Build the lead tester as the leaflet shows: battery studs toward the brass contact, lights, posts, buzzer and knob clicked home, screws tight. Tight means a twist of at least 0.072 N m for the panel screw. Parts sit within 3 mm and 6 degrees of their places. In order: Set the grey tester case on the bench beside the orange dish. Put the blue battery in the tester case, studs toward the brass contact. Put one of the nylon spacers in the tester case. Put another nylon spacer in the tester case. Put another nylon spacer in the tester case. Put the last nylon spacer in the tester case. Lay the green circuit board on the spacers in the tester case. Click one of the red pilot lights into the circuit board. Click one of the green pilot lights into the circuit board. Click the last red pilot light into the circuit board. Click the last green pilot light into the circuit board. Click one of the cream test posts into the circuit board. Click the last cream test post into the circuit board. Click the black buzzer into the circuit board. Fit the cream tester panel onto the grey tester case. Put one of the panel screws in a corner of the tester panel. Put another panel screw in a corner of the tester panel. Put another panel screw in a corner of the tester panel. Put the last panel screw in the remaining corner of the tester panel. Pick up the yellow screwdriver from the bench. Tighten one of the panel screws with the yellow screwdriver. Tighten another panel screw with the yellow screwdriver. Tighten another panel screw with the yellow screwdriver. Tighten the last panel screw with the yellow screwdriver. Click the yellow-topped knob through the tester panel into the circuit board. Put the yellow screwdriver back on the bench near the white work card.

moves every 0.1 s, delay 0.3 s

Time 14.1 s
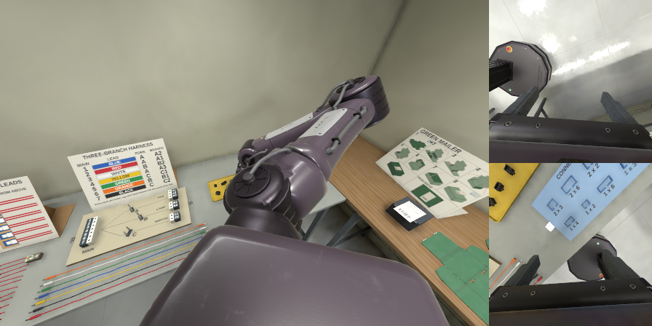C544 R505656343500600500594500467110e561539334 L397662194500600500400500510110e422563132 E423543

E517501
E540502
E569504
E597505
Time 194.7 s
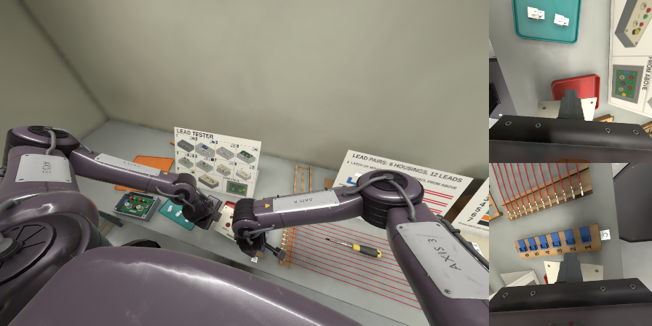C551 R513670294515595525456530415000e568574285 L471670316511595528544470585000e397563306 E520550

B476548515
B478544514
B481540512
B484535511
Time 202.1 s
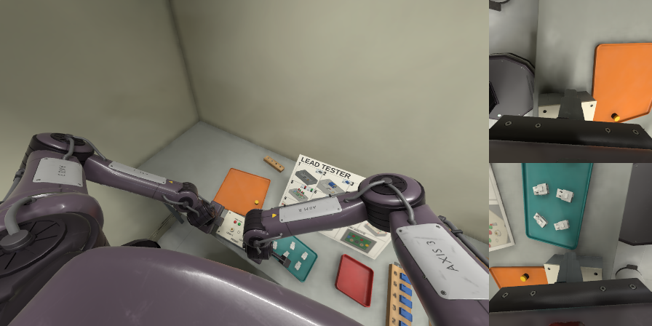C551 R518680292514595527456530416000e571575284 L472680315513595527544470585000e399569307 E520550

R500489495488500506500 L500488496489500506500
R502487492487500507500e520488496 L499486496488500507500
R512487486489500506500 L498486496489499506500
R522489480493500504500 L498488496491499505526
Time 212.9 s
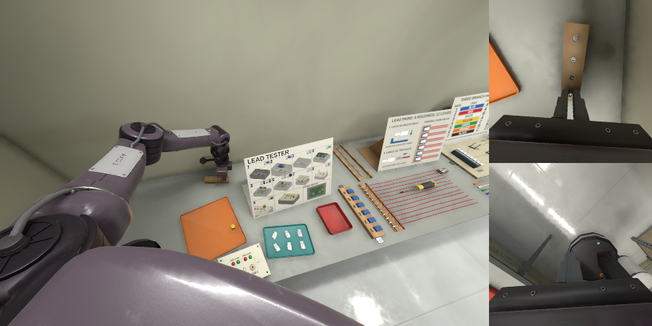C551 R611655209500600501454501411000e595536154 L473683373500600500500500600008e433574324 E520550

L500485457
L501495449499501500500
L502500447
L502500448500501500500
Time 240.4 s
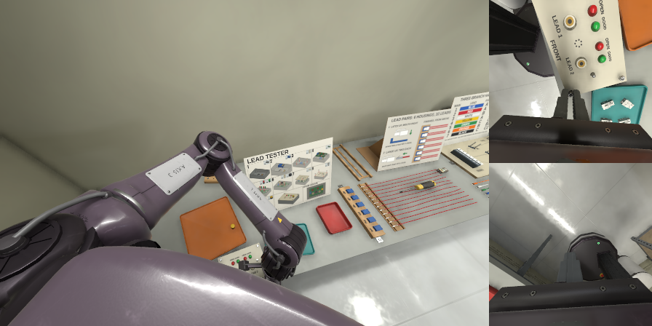C551 R611655209500600501454501411000e594536155 L520677267500600500507500600008e477577319 E520550

L501501502
L500500499
L499500498
L499501499
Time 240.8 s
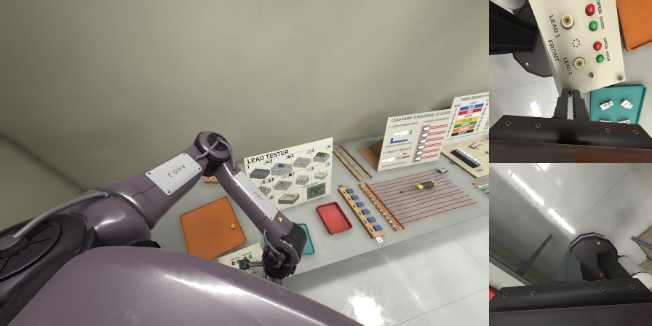C551 R611655209500600501454501411000e595537155 L520678268499600500507500600008e477577319 E520550

L499502499
L499502500
L499503500
hold
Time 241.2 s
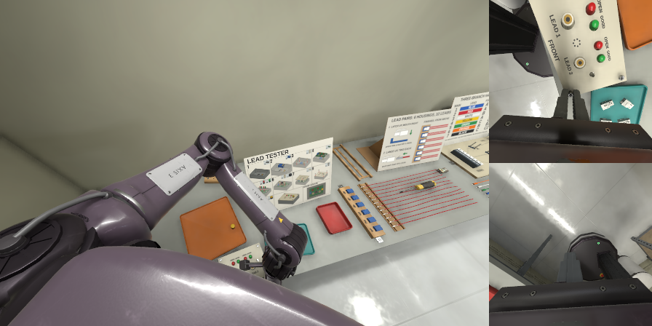C551 R611655209500600501454501411000e594536154 L521678268499600500507500600008e477578319 E520550

L499502500
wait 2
L498501500
L499501500
hold
L499502500
L500502500
L499502499
L499501498
L498501499
hold
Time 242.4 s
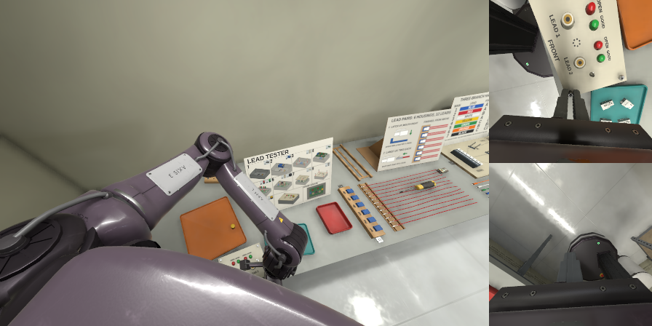C551 R611655209500600501454501411000e595537155 L521678268499600500507500600008e477578319 E520550

L497502499
L497502500
L497502501
hold
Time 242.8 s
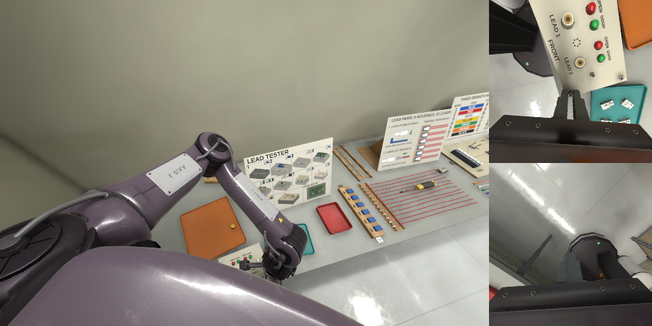C551 R611655209500600501454501411000e594537154 L521678268499600500507500600008e477578319 E520550

L498501502
L499501502
L500502501
hold
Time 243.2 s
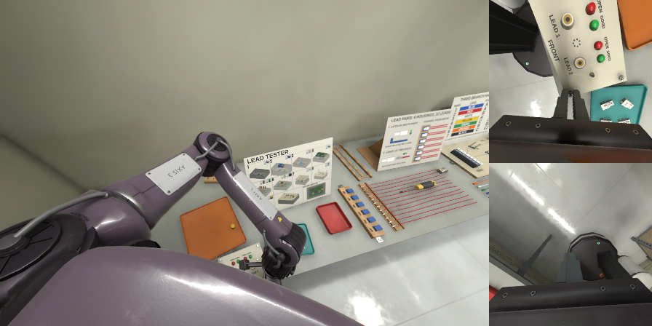C551 R611655209500600501454501411000e594536155 L520678268500600500507500600008e477578319 E520550

L501502499
L502502499
L502501498
L501501497
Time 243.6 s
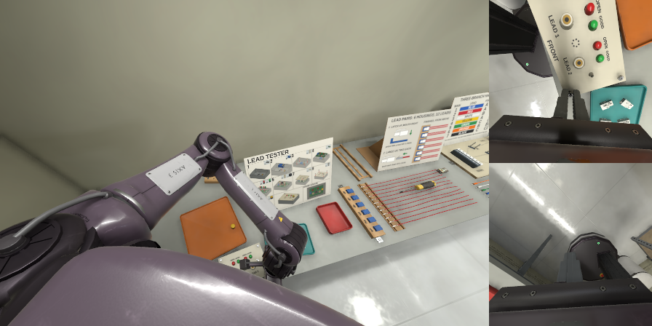C551 R611655209500600501454501411000e595537155 L521678268499600500507500600008e477578319 E520550

L500501496
hold
L499502497
L498501497
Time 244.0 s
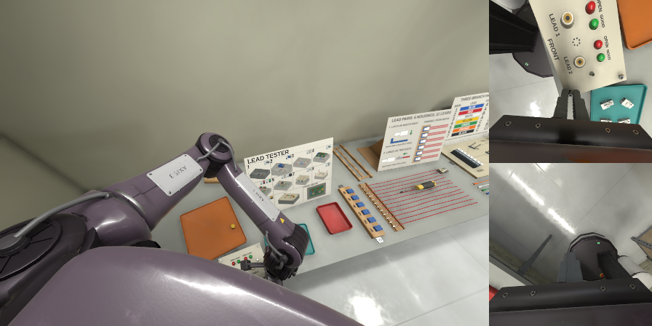C551 R611655209500600501454501411000e595537154 L521678268499600500507500600008e478578318 E520550

L496501497
L496502499
L495502500
L494502500
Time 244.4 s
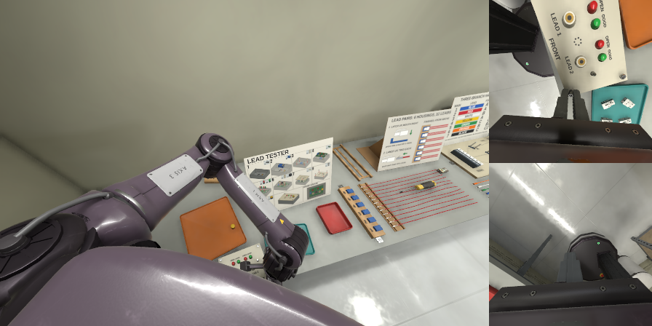C551 R611655209500600501454501411000e595536154 L521678267500600500507500600008e478578318 E520550

L495501501
L498500500
L499501500500500500500
L499502500
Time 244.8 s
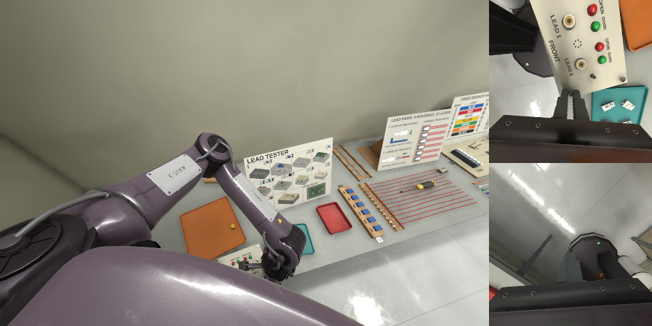C551 R611655209500600501454501411000e594536154 L520679267500600500507500600008e477578319 E520550

hold
L499502500
L499503500
L499503500500500499500
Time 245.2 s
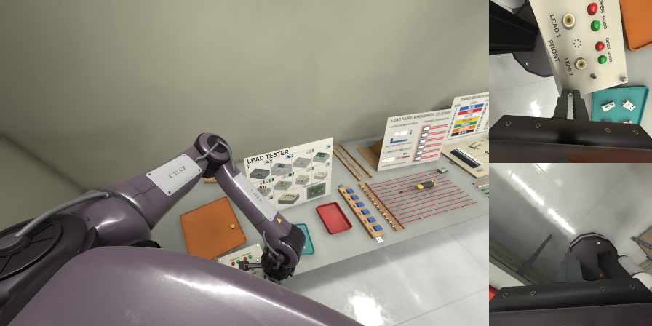C551 R611655209500600501454501411000e594536155 L520679267500600500507500600008e477578319 E520550

hold
L498502500
hold
L499500500
hold
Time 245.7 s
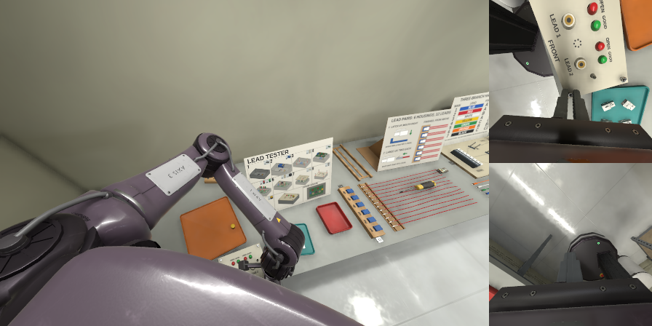C551 R611655209500600501454501411000e595537155 L520679267501600500507500600008e476579319 E520550

hold
hold
hold
L499500500500500500514
L499500500500500500508
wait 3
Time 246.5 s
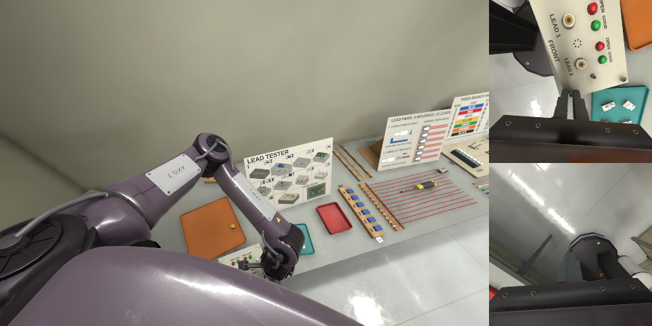C551 R611655209500600501454501411000e594536155 L520679267500600500507500600008e476579319 E520550

hold
hold
hold
L499494499
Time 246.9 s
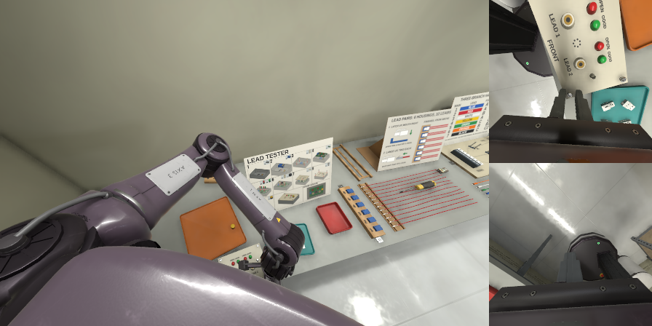C551 R611655209500600501454501411000e594536154 L520679267500600500507500600016e476578319 E520550

L498489500500500500510
L494484507
L488482516501499500500
L481488528501497500500
L474496537500496500500
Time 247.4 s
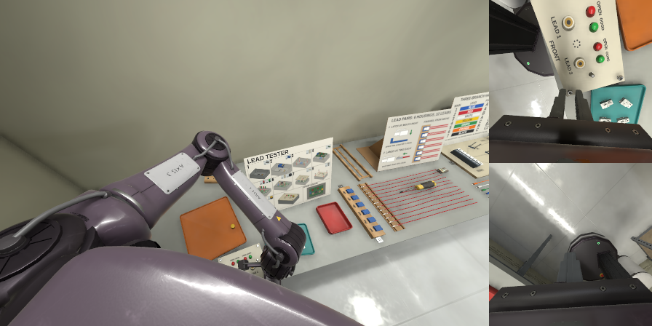C551 R611655209500600501454501411000e594536154 L520676268500600499507501600016e476577319 E520550

L471500542499496500500e455484513
L470500543500497500500e455483510
L470500543500497500500e455484506
L471500542500496500500e457486502
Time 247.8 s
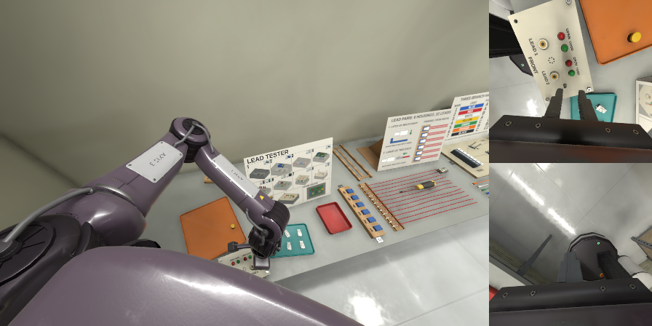C551 R611655209500600501454501411000e594537154 L511672281500600500502500600026e463571325 E520550

L471500542501496500500e460487499
L470500542500496500500e462486497
L470500543500496500500e463488495
L471499544500497500500e468491493
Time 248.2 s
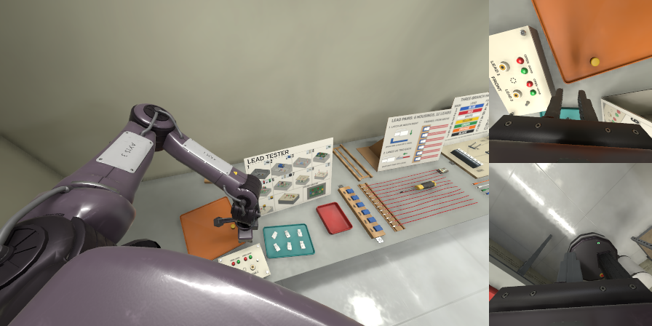C551 R611655209500600501454501411000e595536154 L498672301500600500497500600026e443564328 E520550

L471499543500497500500e474490493
L470500542500496500500e473497491
L471500542501496500500e475504490
L470500542500496500500
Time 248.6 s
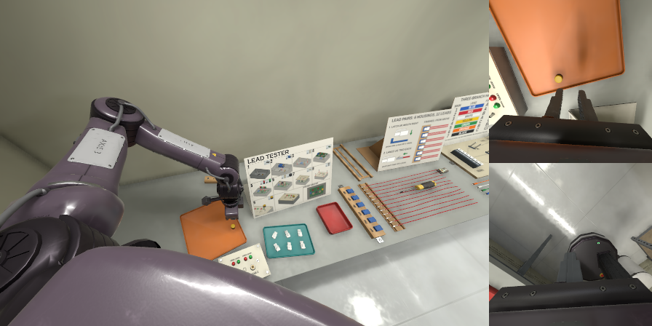C551 R611655209500600501454501411000e595536154 L486671320500600500491500600026e427559326 E520550

L470499543500496500500
L471499543501496500500
L471500543501496500500
L471500543500497500500
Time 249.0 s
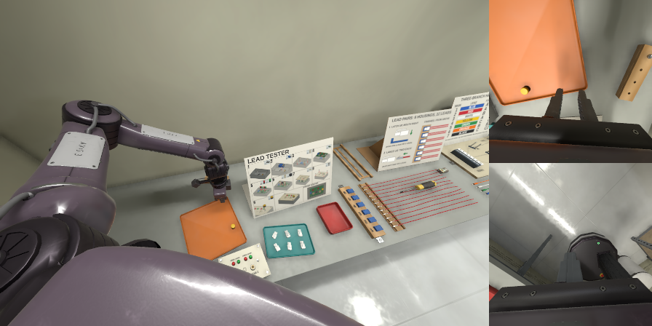C551 R611654209500600501454501411000e595536154 L473671340500600499485501599026e416558322 E520550

L472500542500497500500e506499503
L473500540501496500500e509499505
L477502534501497500500
L482505525500498500500
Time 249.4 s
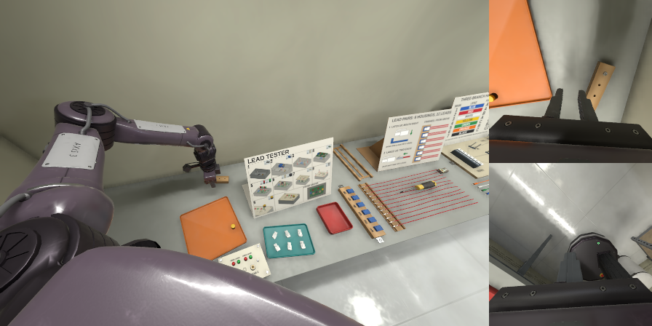C551 R611654209500600501454501411000e595536154 L460672359501600499480501598026e414558320 E520550

L490508513
L496509504
L499506500
hold
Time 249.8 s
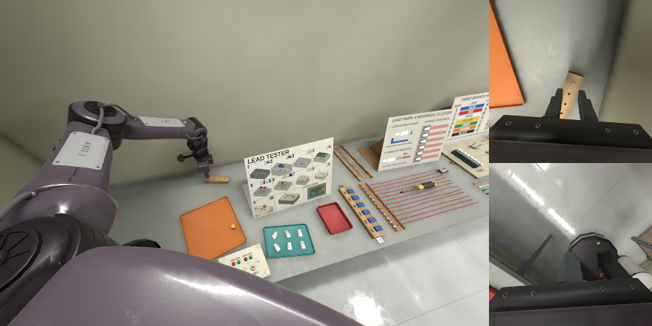C551 R611654209500600501454501411000e595536154 L451673373501600499476501597026e418559322 E520550

hold
L499503499501499501500
L499508499
L499515499
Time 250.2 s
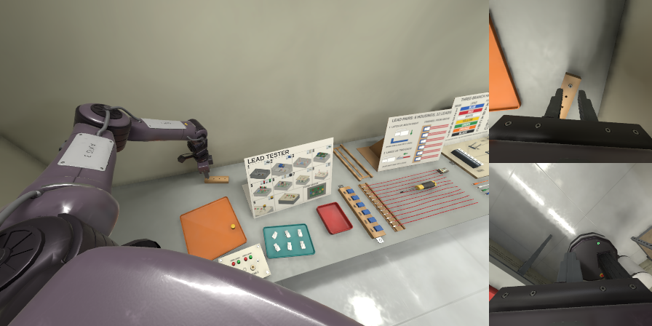C551 R611655209500600501454501411000e595536154 L451676373501600500476500597026e419561322 E520550

L499518499
L500516499
L500511499
hold
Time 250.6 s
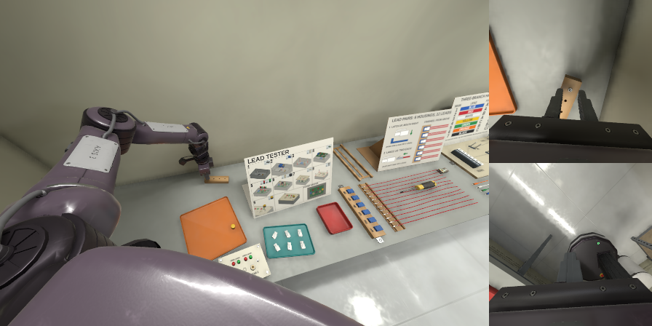C551 R611655209500600501454501411000e595536154 L451681373500600500475500597026e421563323 E520550

L499500499
L499499499500500500474
hold
hold
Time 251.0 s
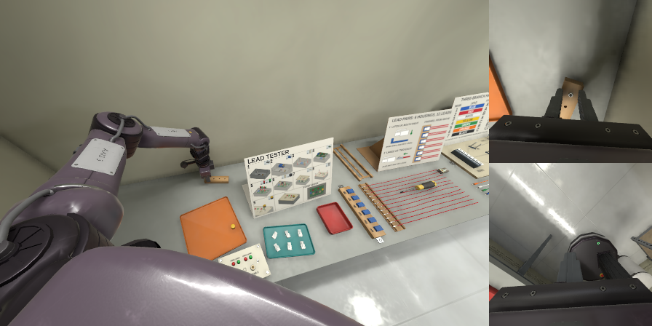C551 R611655209500600501454501411000e595536154 L451685373500600500475500597026e423566323 E520550

hold
hold
hold
hold
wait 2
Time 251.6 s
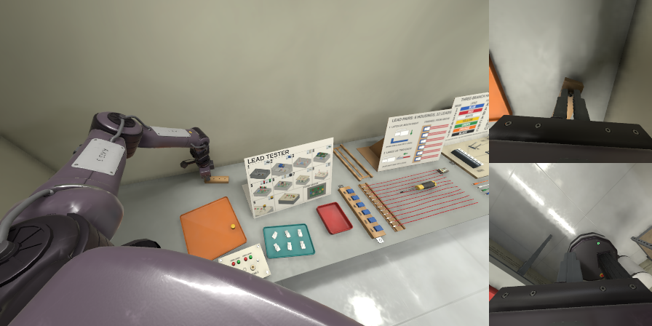C551 R611655209500600501454501411000e595536154 L451685373500600500475500597008e423566323 E520550

hold
L499495500
L499490500
L500481499
L500473499
L499469499e492481499
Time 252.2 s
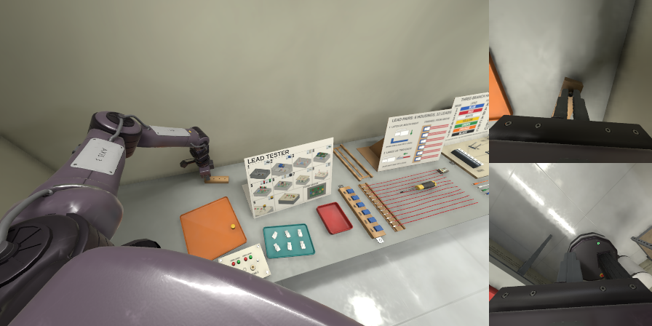C551 R611655209500600501454501411000e595536154 L451684373500600500475500597008e423566323 E520550

L500471498
L500479499
L500487499
L500494499
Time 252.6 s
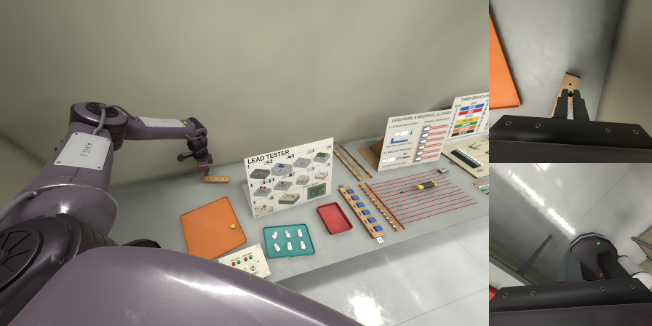C551 R611655209500600501454501411000e595536154 L451672373500600501475499597008e418560322 E520550

hold
hold
L499499499
hold
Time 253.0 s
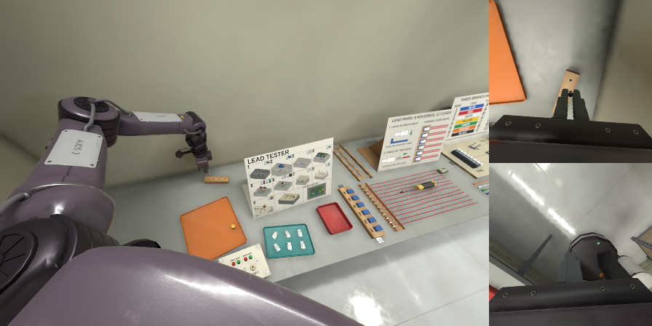C551 R611655209500600501454501411000e595536154 L451667373500600500475500597008e416556321 E520550

B500496506
B499490516
B498483528
B498476538
B498469547
B498464556
